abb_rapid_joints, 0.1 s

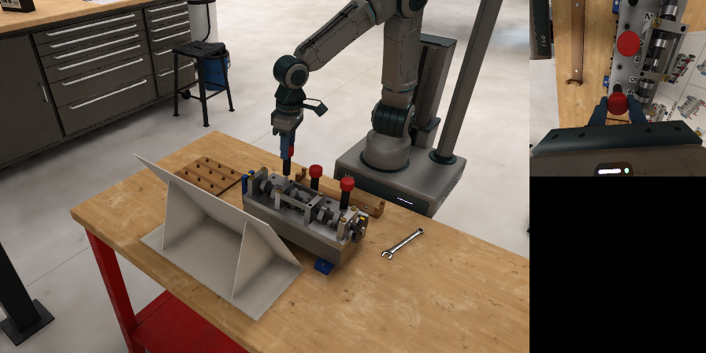R joints -9 8 -31 115 5 58 48, 439 -136 212, 1 0 -100, 96 29 1, 35. Torso joints 502. Base. Camera 1190 402 783, -63 -52 -58, -64 77 0
MoveAbsJ [-8.8,7.9,-31.2,114.6,5.1,58.3,48.5], vmax, fine, tool0;
g_MoveTo 34.7;
Set_torso [502.3];
Set_base [0.0,0.0,0.0];

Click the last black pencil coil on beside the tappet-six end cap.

MoveAbsJ [-8.6,8.3,-31.1,115.3,5.5,57.1,48.1], vmax, fine, tool0;
g_MoveTo 24.9;
